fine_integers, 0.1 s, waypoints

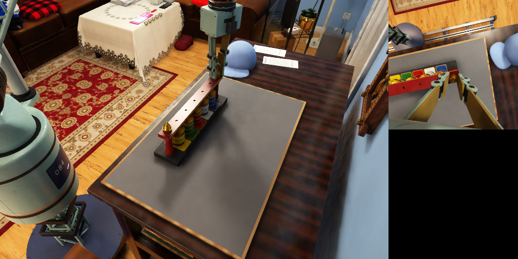R 713 300 164, 0 0 -100, 76 65 0, 27. Camera 622 -562 707, 0 70 -71, 100 0 0
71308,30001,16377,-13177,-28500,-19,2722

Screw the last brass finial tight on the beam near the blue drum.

71329,30036,16488,-21624,-22772,-27,1858
